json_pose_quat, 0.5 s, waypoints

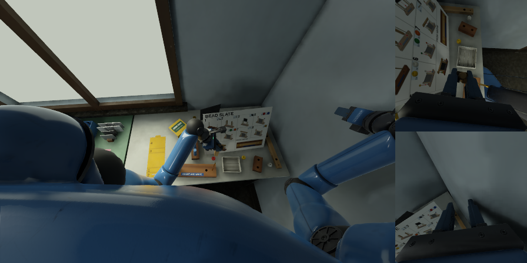R 556 -430 471, 79 -6 -62, -8 -100 0, 33. L 398 -4 212, 12 -53 -84, -98 -22 0, 21. Base. Camera 95 21 868, 48 14 -87, 29 -96 0
{"right": {"position": [0.556, -0.430, 0.471], "rotation": [0.017, 0.898, -0.037, 0.438], "gripper": 0.033}, "left": {"position": [0.398, -0.004, 0.212], "rotation": [0.177, 0.749, -0.599, 0.221], "gripper": 0.021}, "base": [0.000, 0.000, 0.000]}

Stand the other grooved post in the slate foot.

{"right": {"position": [0.556, -0.433, 0.472], "rotation": [0.022, 0.897, -0.040, 0.440], "gripper": 0.034}, "left": {"position": [0.318, 0.028, 0.183], "rotation": [0.170, 0.765, -0.580, 0.224], "gripper": 0.000}}
